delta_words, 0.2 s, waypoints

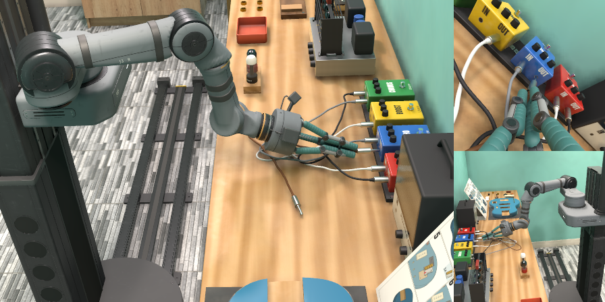R 237 848 1135, 94 33 -5, 33 -94 -3, 6. Base. Camera 884, -4 59 81, 100 6 0

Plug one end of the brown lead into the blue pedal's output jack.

R right 4 near 1 close 6 B500500500
